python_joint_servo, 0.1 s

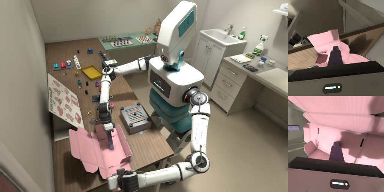R joints 74 24 -92 88 -94 51 -113, 492 39 16, 8 51 -86, -10 -85 -51, 0. L joints 60 47 -58 70 -79 79 -86, 553 238 60, 5 -58 -82, 98 -14 15, 0. Torso joints 308. Base. Camera 675 640 953, -43 -64 -64, -85 52 5
right.servo_j([1.291, 0.424, -1.611, 1.528, -1.634, 0.895, -1.971])
right.gripper.move(0.000)
left.servo_j([1.049, 0.819, -1.010, 1.219, -1.374, 1.379, -1.508])
left.gripper.move(0.000)
torso.move(0.308)
base.move(0.000, 0.000, 0.000)

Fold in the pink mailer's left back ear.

right.servo_j([1.275, 0.412, -1.622, 1.507, -1.628, 0.899, -1.982])
left.servo_j([1.127, 0.688, -1.009, 0.955, -1.384, 1.410, -1.642])
